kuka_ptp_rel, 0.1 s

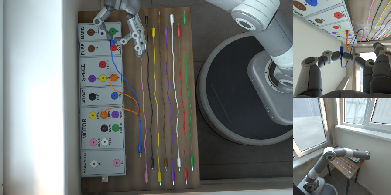R joints 49 33 -8 78 25 109 123, 585 -342 163, 60 60 -53, -70 72 3, 4, tips 0 -16 159, 30 100 174, 0 11 160, -30 100 174. Torso joints 507. Base. Camera 614 12 1373, -4 -11 -99, -90 43 -1

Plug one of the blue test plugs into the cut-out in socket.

PTP_REL {A1 -2.49, A2 -1.64, A3 -0.17, A4 2.53, A5 2.09, A6 -2.99, A7 1.76}
GRIP(0.0)
